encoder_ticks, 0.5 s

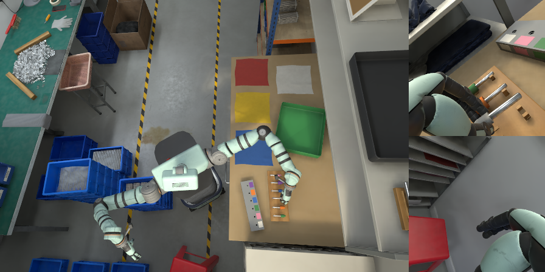R joints 143 136 -82 127 138 -109 58, 378 -423 197, 0 0 -100, 100 0 0, 81, tips 13 -10 103, 18 89 104, 3 90 105. L joints 62 111 -49 93 -57 61 128, 535 438 57, -5 -17 -98, -86 50 -4, 9, tips 13 -29 104, 17 -50 106, 3 -51 105. Torso joints 91. Base. Camera 565 115 1592, -38 7 -92, 47 87 -13
3673,3598,1117,3496,3619,812,2708,81,13,-10,103,18,89,104,3,90,105,2752,3313,1490,3110,1402,2740,3503,9,13,-29,104,17,-50,106,3,-51,105,91,0,0,2048

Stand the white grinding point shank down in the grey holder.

3673,3598,1117,3496,3618,812,2708,81,13,-10,103,18,89,104,3,90,105,2754,3341,1492,3176,1461,2644,3432,0,14,-42,100,17,-42,103,3,-48,104,91,0,0,2048
